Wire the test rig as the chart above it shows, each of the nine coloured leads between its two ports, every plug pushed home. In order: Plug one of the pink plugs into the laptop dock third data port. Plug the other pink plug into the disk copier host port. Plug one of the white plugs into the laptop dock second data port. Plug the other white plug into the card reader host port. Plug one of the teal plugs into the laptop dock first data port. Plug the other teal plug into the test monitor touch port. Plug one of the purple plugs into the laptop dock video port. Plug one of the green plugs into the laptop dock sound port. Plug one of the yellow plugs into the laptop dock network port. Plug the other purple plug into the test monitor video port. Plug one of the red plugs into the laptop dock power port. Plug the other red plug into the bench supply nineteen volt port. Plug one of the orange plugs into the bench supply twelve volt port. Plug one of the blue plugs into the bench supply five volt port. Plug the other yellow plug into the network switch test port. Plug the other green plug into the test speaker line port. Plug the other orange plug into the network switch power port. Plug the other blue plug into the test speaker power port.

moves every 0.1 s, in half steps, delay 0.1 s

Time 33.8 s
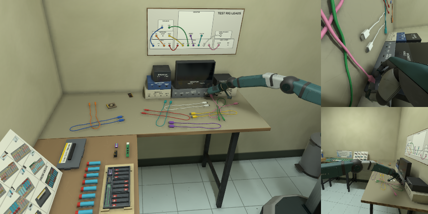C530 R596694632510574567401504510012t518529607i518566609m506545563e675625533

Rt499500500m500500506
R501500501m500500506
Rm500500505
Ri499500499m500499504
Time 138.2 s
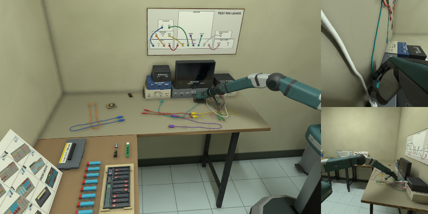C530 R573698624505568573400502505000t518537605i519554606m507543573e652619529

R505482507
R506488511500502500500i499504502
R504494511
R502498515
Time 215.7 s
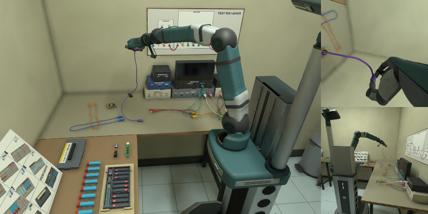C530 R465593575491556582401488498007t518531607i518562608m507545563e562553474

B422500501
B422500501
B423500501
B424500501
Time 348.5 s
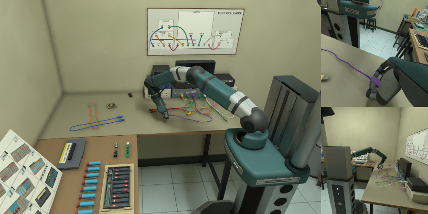C530 R511692555544586527502529404007t518531606i518562608m506544565e542606512

R501486508562596512500t501507497i502491496m500501499
R501486508555600516500t501508496i502490495
R498488506548600521500t501509496i502489495
R493492505543602527500m500500499
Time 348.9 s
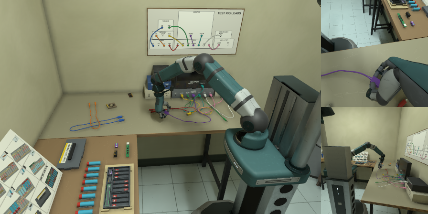C530 R511689556557577527444561444007t518531606i518562608m506545563e548588507

R489496504537604533500
R486500501529604539500i502489494
R481504497524602545500
R477508496519600551500
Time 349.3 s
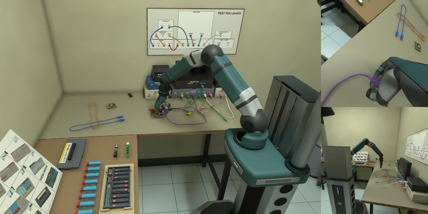C530 R509689556550587506414549514007t518531607i518561608m506545563e556576502

R474510493512598556500
R473514492505596563500
R471516490500592569500
R486522495496578565500
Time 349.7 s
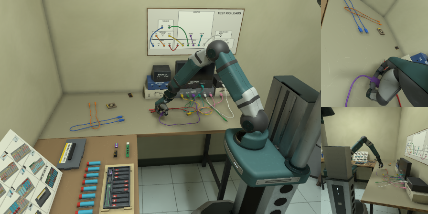C530 R502691554508599490433513573007t518531607i518561608m506545562e560570498

R510530504496562553500
R533536511496542534500
R543534514498524517500
R542528513500512506500t501508496i502491495
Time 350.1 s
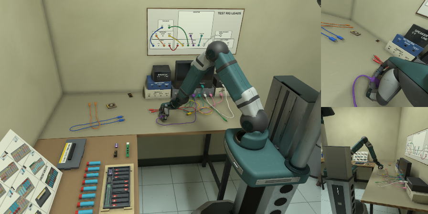C530 R504697555472596492465498594007t518531607i518561608m506545562e560571500

R538520512500508500500t501504498i501494497
R527514508t501503498
hold
R504502504
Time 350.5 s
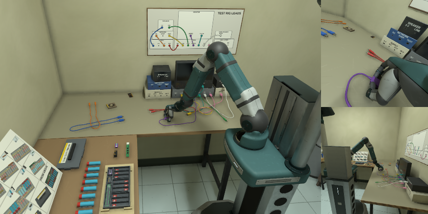C530 R510701557471596493469497595008t518531607i518561608m506545562e561573503

R503500503500500500500
hold
hold
R500500500504490493500t499502499i500496498m500500501
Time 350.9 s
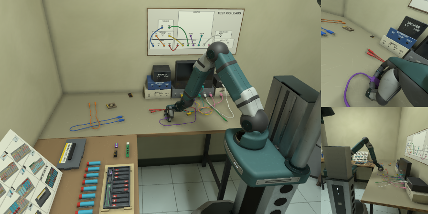C530 R510701557471596493470497595008t519531607i518561608m506545562e562573504

R499500501509478484500m500500502
R497500500514466475500t499501499
R499500499517458469500i501496498m500499503
R499500499521454468500m500499503
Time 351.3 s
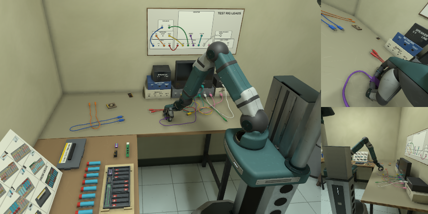C530 R510701557485599497453496588008t518531607i518562608m506545564e561573503

R499500501522452469500
R499500499525452472500i500497499m500500502
R499500499528452474500
R499500499531452477500
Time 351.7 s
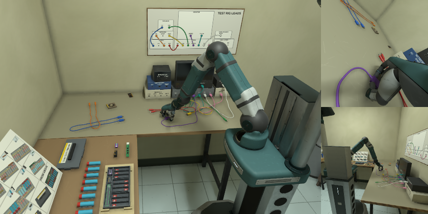C530 R511701558505599512425496566007t518530607i518562608m506544567e561573502

R499502499533454478500
R499502499536456481500
R499502499539458483500
R500502497543460485500
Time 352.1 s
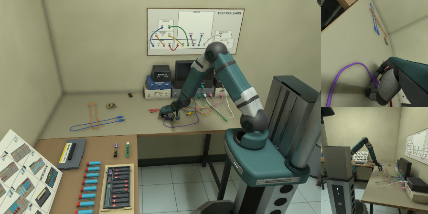C530 R511700559512592538408496538007t518531606i518562608m506544568e560573501

R500502497546462487500i501496498
R500502497549466490500i501495498
R500504497552470493500t500502499m500500499
R500504497546476496500m500500498
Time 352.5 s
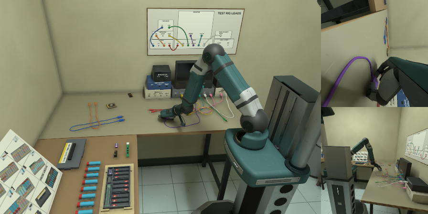C530 R511699560505574568401497511007t518531606i518562608m506544568e557575502

R501502499540482498500
R500502500525490498500m500500498
hold
hold
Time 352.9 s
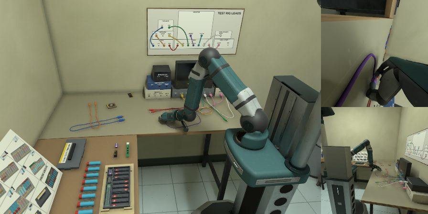C530 R511699560498556583400498499007t518531606i518562608m506544566e554580505

hold
hold
Rt500503499i501493497
R500498500t500509496i502488494
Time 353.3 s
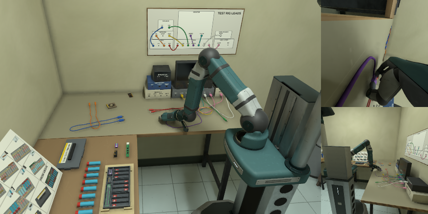C530 R511699560498556583400498499007t518531606i518562608m506544565e553581505

R499482501t501515493i503483490
R497462503t501514493i503484491m500501499
R485446514499500501500t501510495i502488494m500501498
R469442529497502500500t501507497i497492496
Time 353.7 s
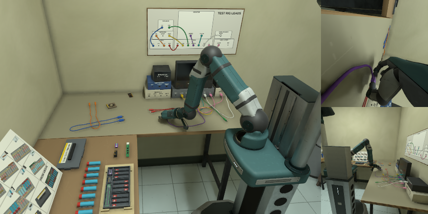C530 R510694560498556583400498499007t517531607i525560608m506545565e555578503

R452446548494502500500i495492495
R440454562493502499500m500500499
R433456566492502501500
R432458565492502501500t501509495i501490495
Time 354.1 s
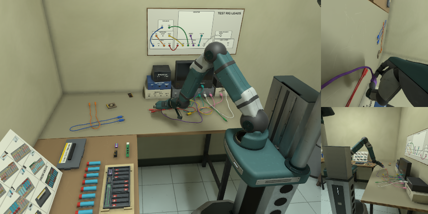C530 R500684571499559581400498501007t518531607i518561608m507545563e558573500

R432456565493502502500t501511494i502488494
R434458562494502500500t501512493i503487492
R444464554494502500500t501514492i503486491
R457472539t501516491i503484490
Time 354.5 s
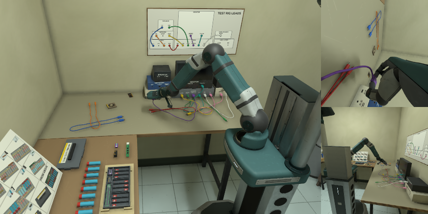C530 R487675584501563578400498503007t519531607i519561608m507545563e557575501

R476482521499500501500i502483490
R489494506t501515492i503485491
Rt500511494i502488494
R499500499500500500500t500507496i502492496
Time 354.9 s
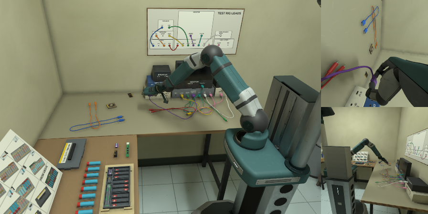C530 R482673588501564577400497503007t519531607i518561608m507545563e555577502

Ri501492496
hold
hold
B498500500
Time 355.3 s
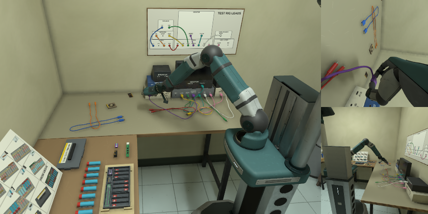C530 R482673588501564577400497503007t519531607i518561608m507545563e555577502

B491500500
B480500500
B468500500
B458500501
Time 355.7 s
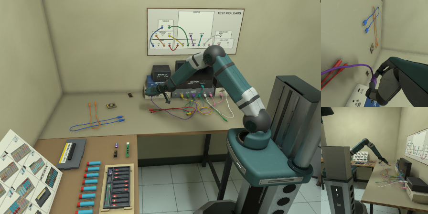C530 R487673589501564577400498503007t519531607i518561608m507545563e559577503

B449500501
B441500501
B435500501
B431500501
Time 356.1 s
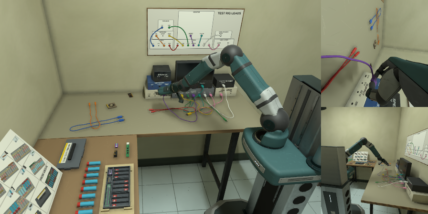C530 R509673591501564577400497503007t519531607i518561608m507545563e579577505

B429500501
B430500501
B433500501
B437500501
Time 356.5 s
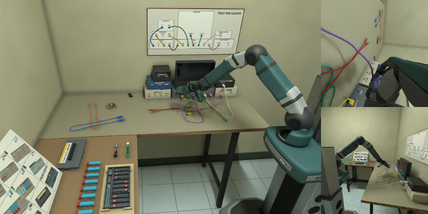C530 R537672594500564577400497503007t519531607i518561608m507545563e607577508

B443500501
B451500501
B461500500
B472500500
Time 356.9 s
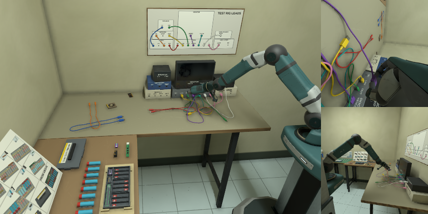C530 R559672596500564577400497502007t519531607i518561608m507545563e631577510

B484500500
hold
hold
hold
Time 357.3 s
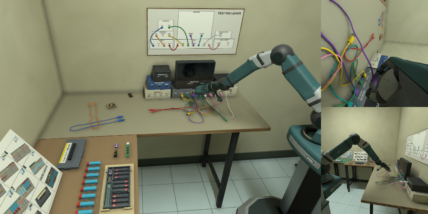C530 R565673596500564577400497502007t519531607i518561608m507545563e638577511

hold
R494494522497502497500
R484490542494504495500
R481488558493504493500
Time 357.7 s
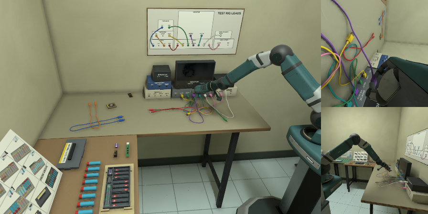C530 R564672599501565576400499503007t519531607i518561608m507545563e638577511

R481486563493504493500
R479484566493506493500t499508495i502491495
R477484565491506495500t499510495i502489495
R480486559493504493500t499511494i502487493
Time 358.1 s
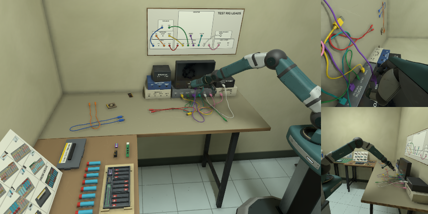C530 R560669612507569572400504507007t518531607i518561608m507545563e636584517

R483486552494504495500t500513493i502486492
R491492532t501515492i503484491
Rt502516491i504483490
Rt501515492i503484491
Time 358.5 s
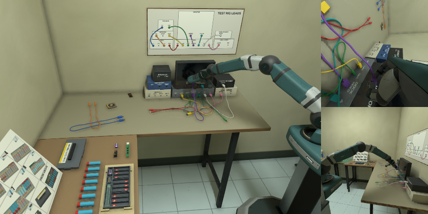C530 R557668621511572569401507509007t518531607i520561608m507545563e634593522

Rt500510495i499489494
Rt500507496i500492495
hold
Rt501507496
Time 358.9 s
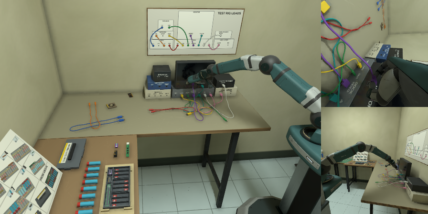C530 R557668621511572569401507509007t517531607i518561608m507545563e634593522

hold
hold
R495510506499502501500
R491522510497504503500
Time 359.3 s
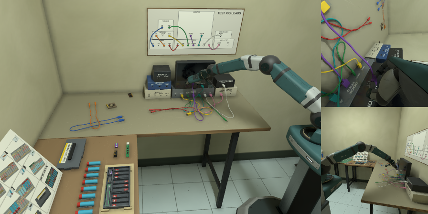C530 R557668621511572569401506509007t518531607i518562608m507545563e634593522

R489530512497504503500
R489528512497504503500
R489526512498504506500
R489524512498504506500
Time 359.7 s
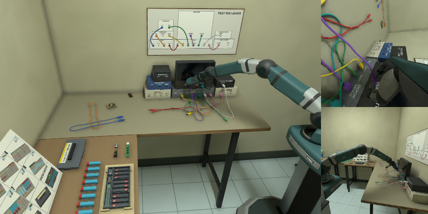C530 R555673623511574567401504511007t518531607i518562608m507545563e632599524

R493516507
hold
hold
hold
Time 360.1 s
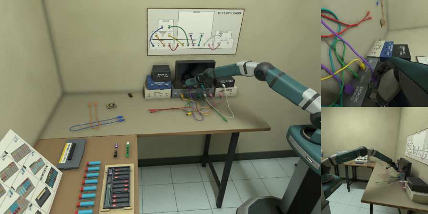C530 R554676624511574566401502513007t518531607i518562608m507545563e631603526

R497500500
R496500502
hold
hold
hold
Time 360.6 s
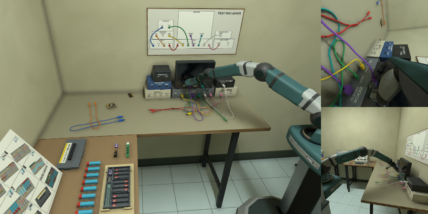C530 R553676625510574566401503513007t518531607i518562608m507545563e631604526

R500500503
R499500507
R501500508
R499498507500500500500
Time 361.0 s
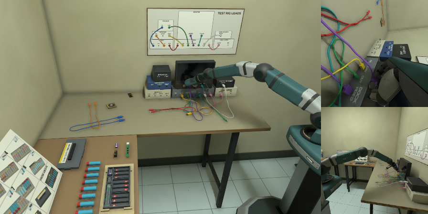C530 R553676626511574566401503513007t518531607i518562608m507545563e631605526

R499498507
R499498507
R499500507
R499500507i502490496
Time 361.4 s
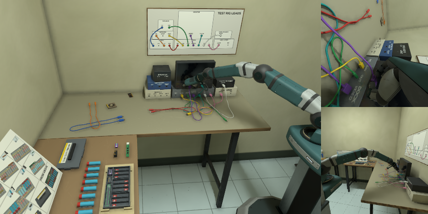C530 R553676627511574566401503513007t518531607i518562608m507545563e631607527

R500500506t500509495i502489495
Rt499511494i502487494
Rt500513493i503486492
Rt500515492i503485491
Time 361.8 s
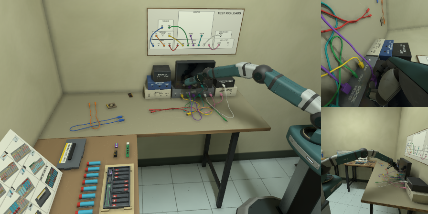C530 R553676627511574566401503513007t519531607i518561608m507545563e630608527

Rt500516491i504483490
hold
hold
hold
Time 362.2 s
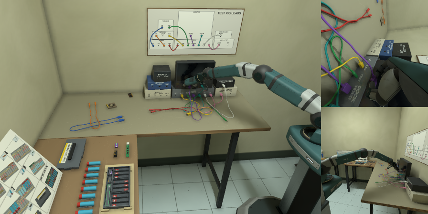C530 R553676627511574566401503513007t519531607i518561608m507545563e630608527

hold
R500500503506498500500t499513493i503486493
R503500503513494501500t499511494i503488494
R506500502518492500500t499509495i502489495
R506500502523490499500t499508496i501490496
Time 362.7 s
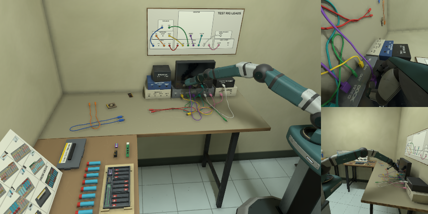C530 R554676628509570571401502511007t519531607i519561608m507545563e631606527

R504500504525490498500t498507496i500491496
R504498504525490498500t499506497i501492496
R507498504525490498500t498506497
R506498505525492498500
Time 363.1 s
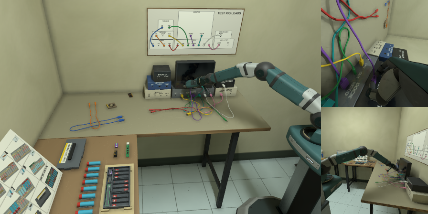C530 R554676628504557582400502504007t519531606i518562608m507545563e631603526

R506498505523492499500t498505497i501492497
R506498505518494497500
R506498505i501492497
R506498505506500500500t499504498
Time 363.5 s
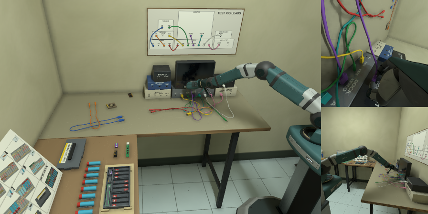C530 R554675628501545589400503499007t518531606i518562608m507545563e632602525

hold
hold
Rt500505498i502491496
R503500505t500509496i502487494m500500501
R503500508i502487493
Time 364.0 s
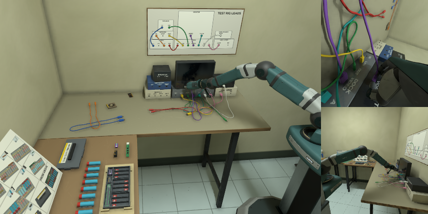C530 R555675628501544590400503499007t518531606i518562608m507545563e632602525

R504500511
R502500513
R504500514
R504500511
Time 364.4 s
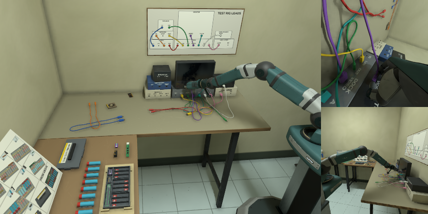C530 R554675629501543590400503499007t518531606i518562608m506545563e632603526

hold
hold
R503500505
R502500504497500500500t500507497i502490496m500500499
R502500504493502502500t500503499i501496499m500500499
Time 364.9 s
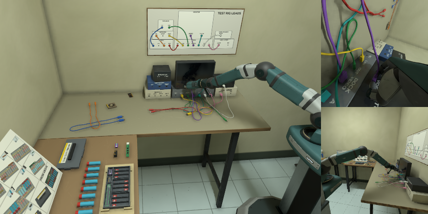C530 R554675629501543590400504499007t518531606i518562608m506545563e632603526

R502500504487504502500t500499500i500501500m500500501
R502500504480508501500t500496500i500503500m500500501
R502498504476510503500t499495502i499504500
R500498503477510501500t499496500
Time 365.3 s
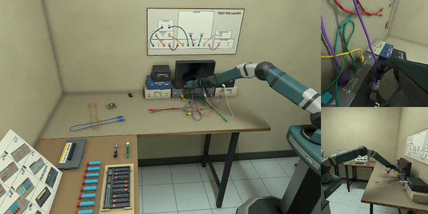C530 R555675630503551586400503502009t518530606i518564608m506545564e632603526

R499496499482506503500t500499500
R499498499489504501500m500500501
Rm500499505
Rm500498507
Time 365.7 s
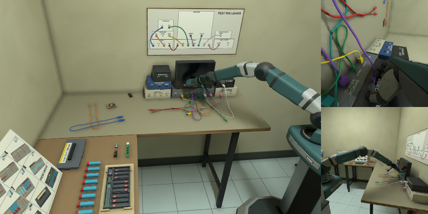C530 R555675630506561579400502507014t518527606i517567608m506545564e632604526

Ri500500499m500499507
R500500497m500500506
R502502489t499500500
R501502477500498500500
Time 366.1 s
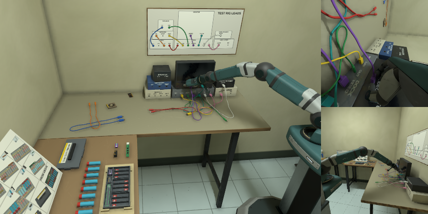C530 R555675629506562578400502507013t518527606i517566608m506543572e632604526

R501502472
R500502473500498500500
R500502482500498500500
hold
